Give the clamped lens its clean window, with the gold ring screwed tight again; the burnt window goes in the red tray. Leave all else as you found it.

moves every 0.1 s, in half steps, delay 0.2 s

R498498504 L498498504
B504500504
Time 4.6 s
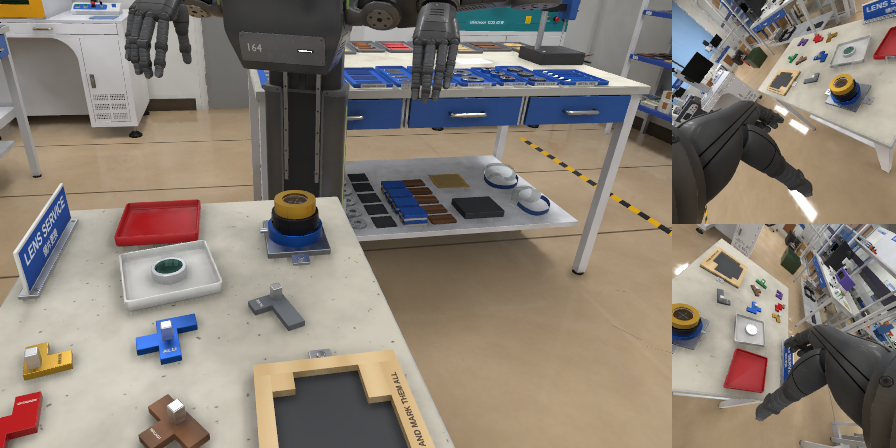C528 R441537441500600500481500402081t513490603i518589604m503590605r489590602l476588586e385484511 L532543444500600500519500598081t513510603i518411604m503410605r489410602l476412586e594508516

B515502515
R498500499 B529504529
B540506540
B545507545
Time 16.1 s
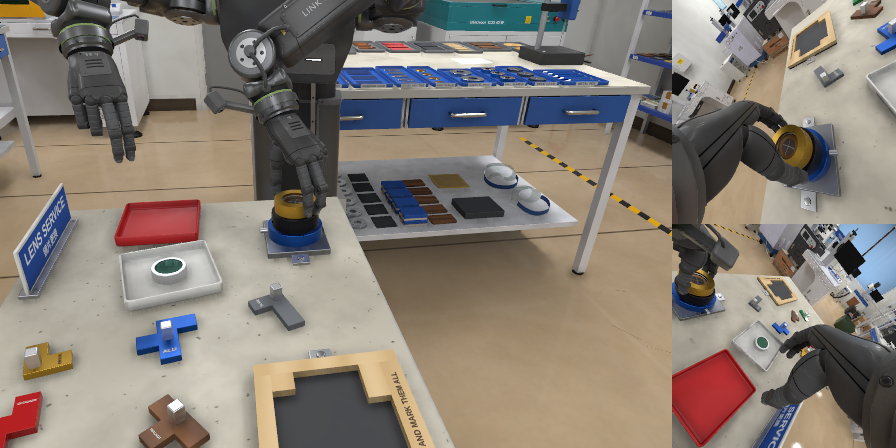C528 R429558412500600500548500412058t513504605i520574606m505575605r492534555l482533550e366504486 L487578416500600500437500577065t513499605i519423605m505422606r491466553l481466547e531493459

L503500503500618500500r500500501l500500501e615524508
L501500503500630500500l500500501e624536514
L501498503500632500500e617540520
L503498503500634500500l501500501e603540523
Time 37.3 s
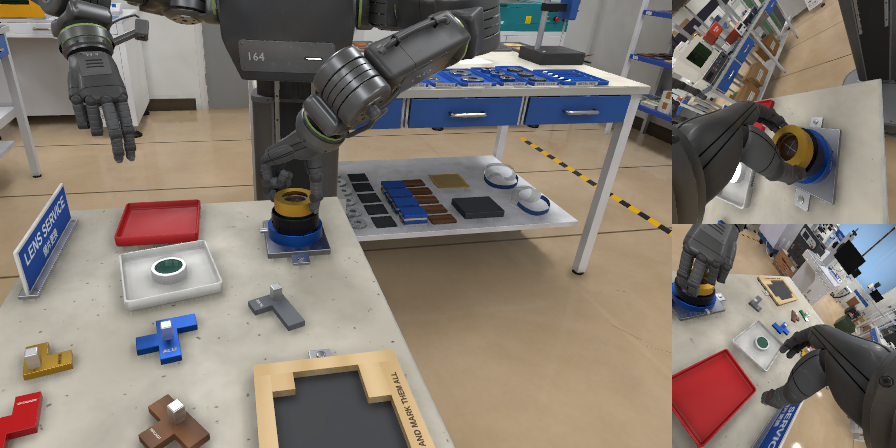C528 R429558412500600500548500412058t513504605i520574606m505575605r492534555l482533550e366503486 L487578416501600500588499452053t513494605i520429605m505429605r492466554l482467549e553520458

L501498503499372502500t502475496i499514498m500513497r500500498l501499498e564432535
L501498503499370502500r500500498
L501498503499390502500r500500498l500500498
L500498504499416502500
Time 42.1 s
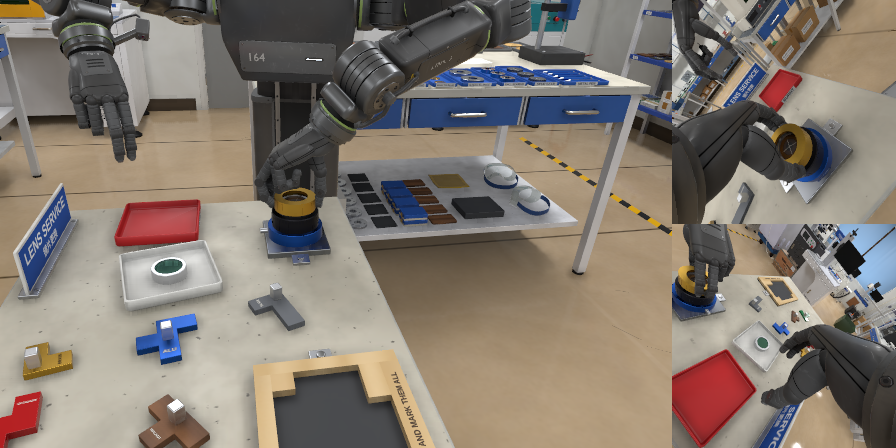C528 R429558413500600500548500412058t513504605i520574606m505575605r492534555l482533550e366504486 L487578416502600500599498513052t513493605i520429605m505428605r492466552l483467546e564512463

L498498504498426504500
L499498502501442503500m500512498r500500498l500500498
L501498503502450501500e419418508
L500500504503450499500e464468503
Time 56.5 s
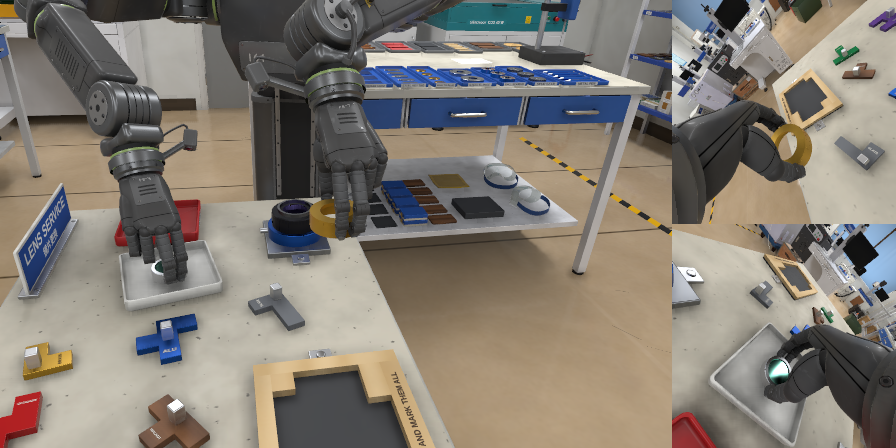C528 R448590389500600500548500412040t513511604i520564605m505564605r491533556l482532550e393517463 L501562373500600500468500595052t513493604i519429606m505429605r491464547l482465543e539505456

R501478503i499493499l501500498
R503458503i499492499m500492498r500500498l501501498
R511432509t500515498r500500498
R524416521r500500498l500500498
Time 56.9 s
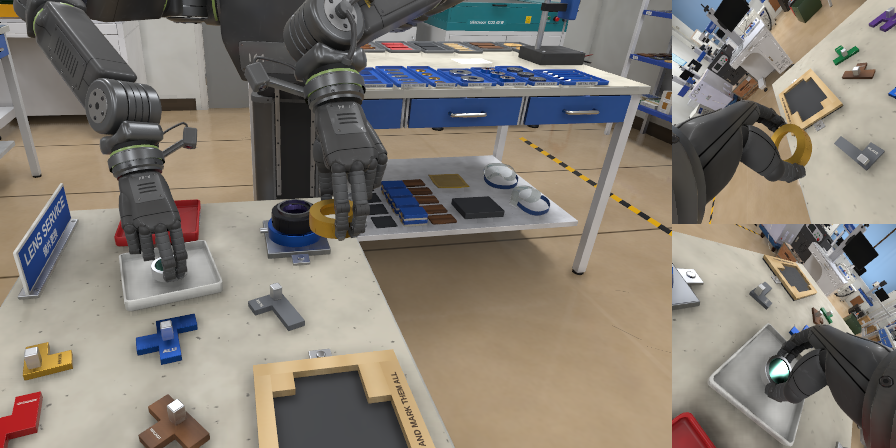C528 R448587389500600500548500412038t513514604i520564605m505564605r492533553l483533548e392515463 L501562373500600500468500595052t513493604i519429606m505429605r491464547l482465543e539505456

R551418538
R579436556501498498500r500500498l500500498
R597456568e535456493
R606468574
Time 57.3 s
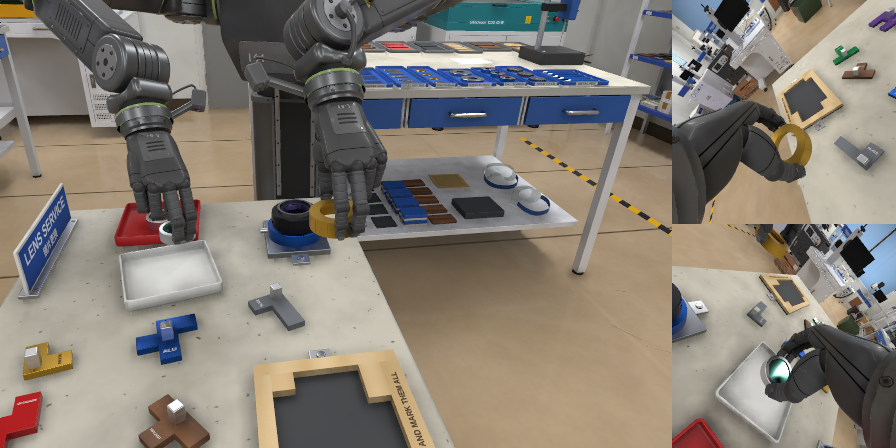C528 R455574394500600500548500412038t513513604i520564605m505564605r492533551l482533546e392507464 L501562373500600500468500595052t513493604i519429606m505429605r491464547l482465543e539505456

R607474576500500500500r500501498l500501498
R606478578
R599484571
R585492561
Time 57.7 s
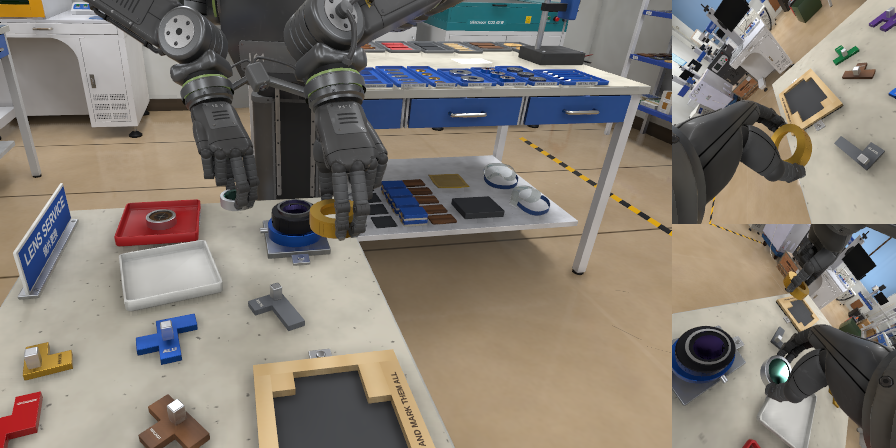C528 R473569406500600500549500413038t513513604i520564605m505564605r492534548l482534543e400500463 L501562373500600500468500595052t513493604i519429606m505429605r491464547l482465543e539504456

R563510546
R543528533t501516497m499492498r500501499l500501500
R523538518
R509538510
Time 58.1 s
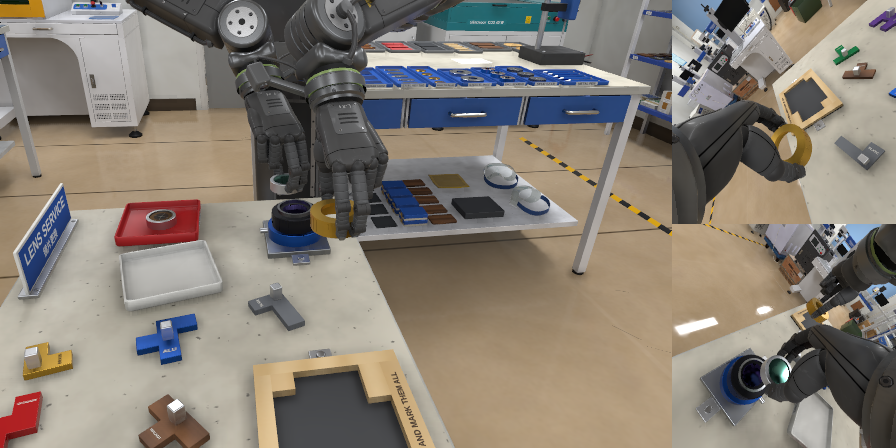C528 R486570415500600500549500413038t513513604i520564605m505564605r492534548l482534543e408500461 L501562373500600500468500595052t513493604i519429606m505429605r491464547l482465543e539505456

R502524505
Rt501511498i500495499m501494499r500501499
R499502502
hold
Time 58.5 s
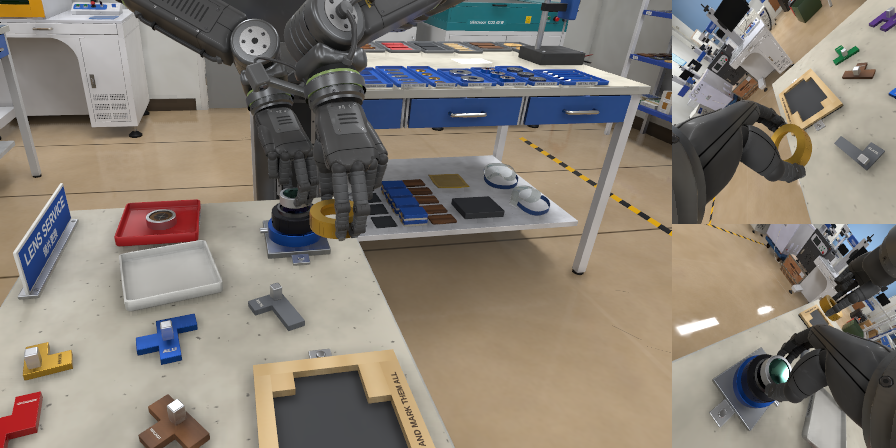C528 R487575416500600500549500413038t513513604i520564605m505564605r492535547l482535543e409503460 L501562373500600500468500595052t513493604i519429606m505429605r491464547l482465543e539504456

Rm500494499
hold
hold
R498500504
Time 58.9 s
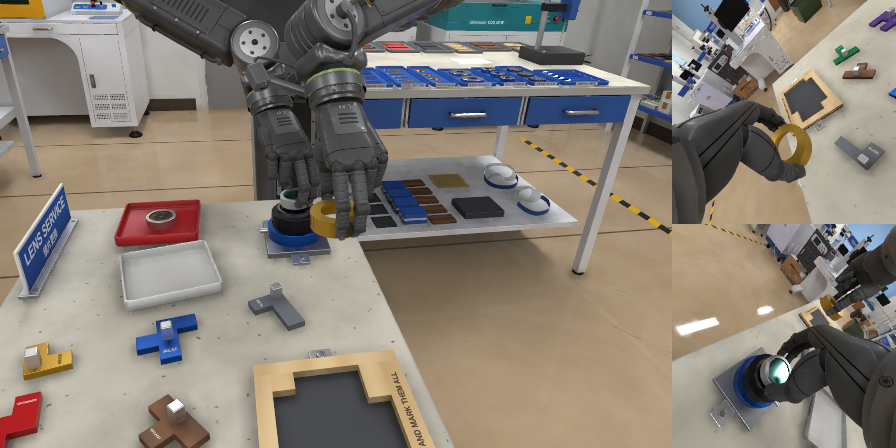C528 R487575416500600500549500413038t513513604i521564605m505564606r492536547l482535543e409503460 L501562373500600500468500595052t513493604i519429606m505429605r491464547l482465543e539504456

R498502504
R498506504
R499508502
R499512502
R499512502
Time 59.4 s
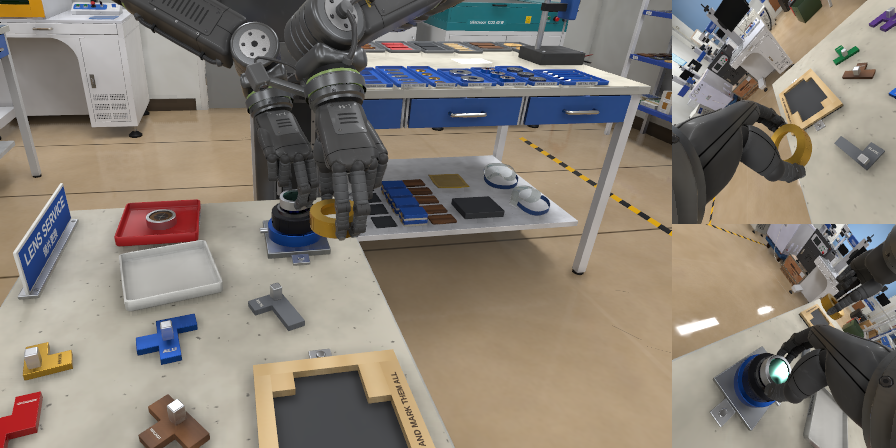C528 R487576416500600500549500413038t513513604i521564605m505564606r492536547l482535543e409503460 L501562373500600500468500595052t513493604i519429606m505429605r491464547l482465543e539504456

R499510502
hold
hold
Rt501514498i499494499m500493498
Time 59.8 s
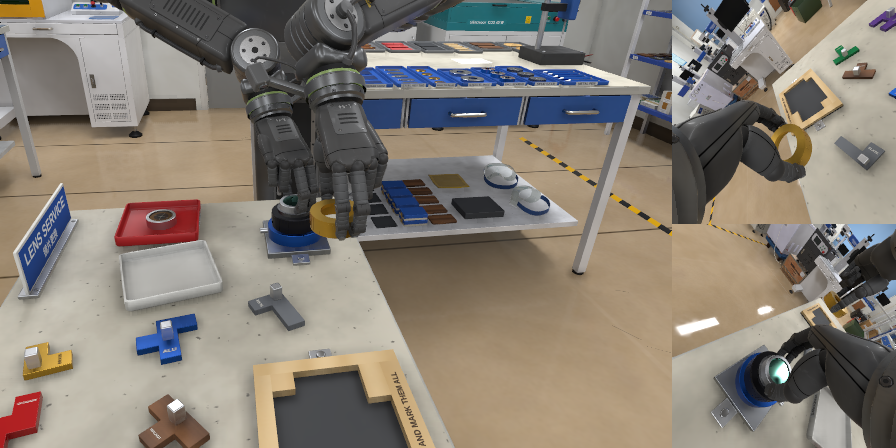C528 R487578416500600500549500413038t513513604i521564605m505563605r492536547l482535543e409504459 L501562373500600500468500595052t513493604i519429606m505429605r491464547l482465543e539504456

Rt501515498i499493499m500492498
Rt501516497
Rt500508499i499496499m500496499
Rt499500500i500501500m500500501
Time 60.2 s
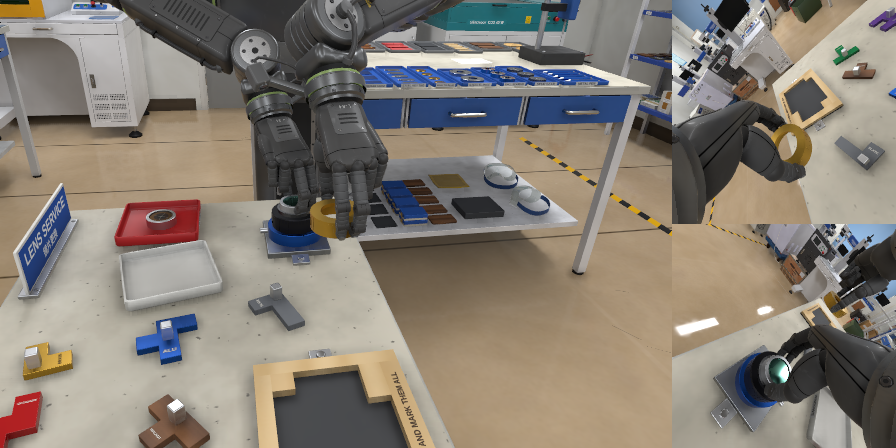C528 R487578416500600500549500413039t513512604i520564605m505563605r492536547l482535543e409505459 L501562373500600500468500595052t513493604i519429606m505429605r491464547l482465543e539505456

Rt500499500m500501500
Rt500499500i500502500m500502500
Rt500499500i500502500m500503500
Rt500498500i500503500m500504501
Rt500492500i500508500m500512501r500499503l500499502
Rt500493500i500508500m500514501
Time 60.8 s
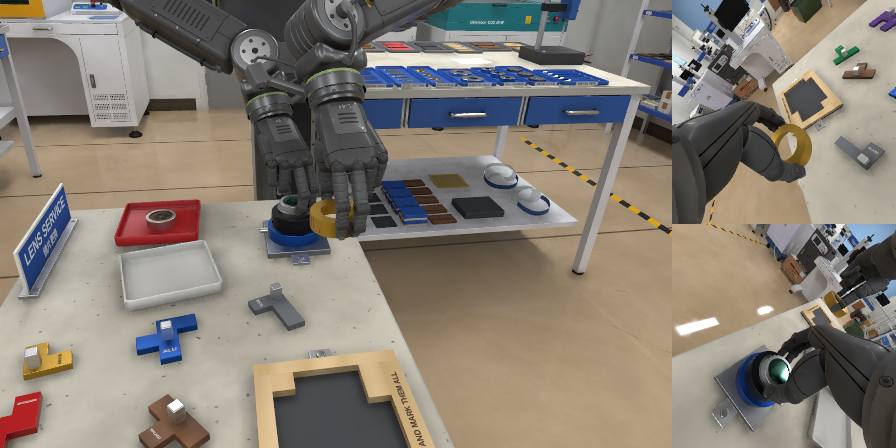C528 R487578416500600500549500413042t513510604i520566605m505564604r492536547l482535543e409505459 L501562373500600500468500595052t513493604i519429606m505429605r491464547l482465543e539505456

Rt499495500m500510500r500498506l501498505
Rt499499500m500501500r500499504l500500503
R500488504l500500503
R500472504r500500502
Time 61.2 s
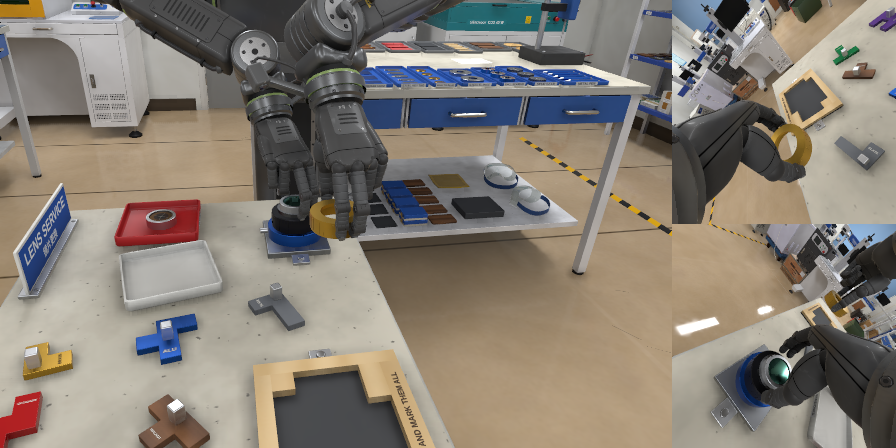C528 R487579416500600500549500413059t513504604i520574605m505577605r492534551l482533547e409505459 L501562373500600500468500595052t513493604i519429606m505429605r491464547l482465543e539505456

R493450501t500495500i499506500m500504500
R478430500t500489500i499512501m500511500r500500503l501499502e478456517
R451428499t500487499i499511500m500514500 L497500512500498500500
R418442499i500506500 L491500527500494500500
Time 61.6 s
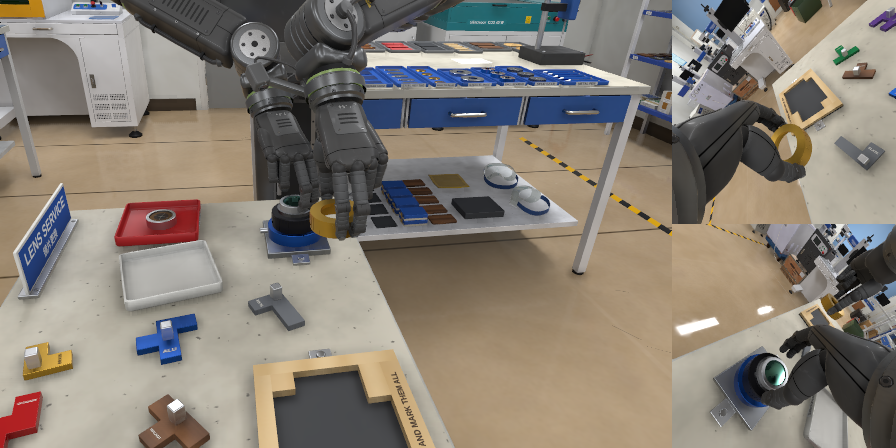C528 R486573416500600500549500413064t512501605i520578605m505578606r492534554l482534549e408501461 L501562373500600500468500595052t513493604i519429606m505429605r491464547l482465543e539504456

R391462496t500496499i500504499 L485502548500486500500
R377476495 L476504568500478500500
R372482495 L471508587500472500500
R372484495e409502553 L466510603500468500500e491460511
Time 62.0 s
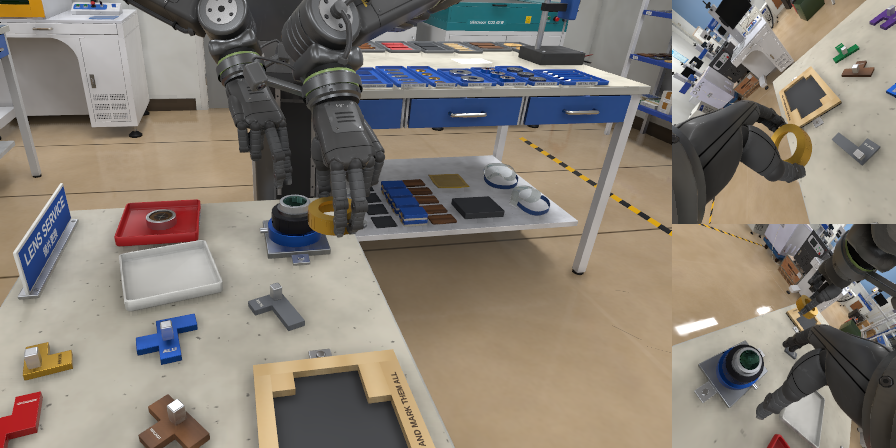C528 R473564415500600500549500413081t512490603i520588605m505590606r492534556l482533550e393496467 L500562378500600500463500593052t513493604i519429606m505429605r491464547l482465543e540502457

R375484494e416504556 L464510613500466500500e478450512
R375482494e422508559 L463510617500464500500e469450513
R381484494500502500500e430512555 L464510613501464498500e458452513
R394486495 L467512607503466499500e452458513
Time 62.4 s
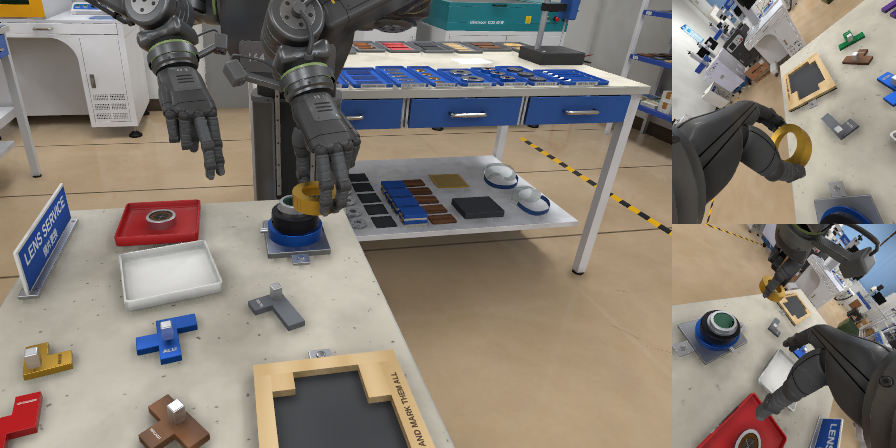C528 R448561413501600500549500413081t512490603i520588605m505590606r492534556l482533550e378497477 L493565397500600499444500583052t513493604i519429606m505429605r491464547l482465543e539494459

R415488497 L474518591503472499500e447462513
R438490498 L481526568502478501500e453478509
R461492499 L489532543502486501500
L496534524
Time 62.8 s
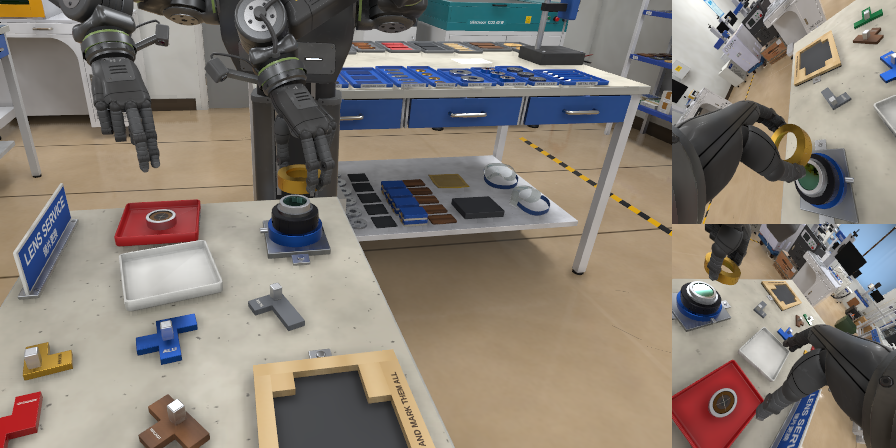C528 R433559413501600500548499412081t512490603i520588605m505590606r492534556l482533550e368499485 L488567412500600500432500573052t513493604i519429606m505429605r491464547l482465543e531487462

R496498500 L500528511
L502516505
hold
hold
